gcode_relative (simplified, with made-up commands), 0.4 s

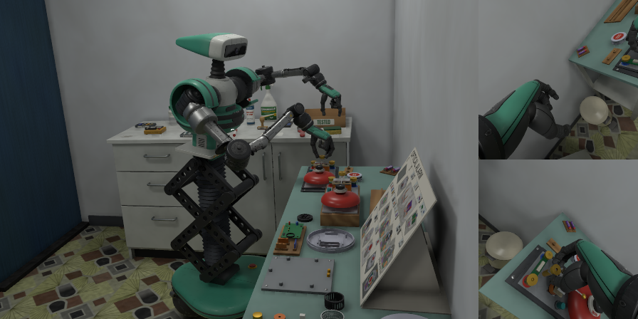R 486 64 78, 0 0 -100, 92 39 0, 21, tips 14 29 124, 24 64 126, 6 65 126, -10 42 56, -22 41 51. L 433 363 194, 1 0 -100, -100 9 -1, 41, tips 15 -9 125, 15 -85 126, 6 -43 74, -10 -40 66, -21 -39 59. Base. Camera 1155 -1819 648, -47 84 -28, 88 47 -7

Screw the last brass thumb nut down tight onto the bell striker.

T1 G91 G1 X0.3 Y0.0 Z0.9 A0.2 B-0.3 C38.4 S2.0
T1 M100 (thumb) 1.8 15.9 -4.1
T1 M100 (index) -1.4 -10.7 -3.3
T1 M100 (middle) 0.0 -8.1 -2.9
T1 M100 (ring) 0.2 -1.9 4.7
T1 M100 (little) 0.2 -1.4 4.0
T2 G91 G1 X0.0 Y0.0 Z0.0 A0.0 B0.0 C0.0 S40.4
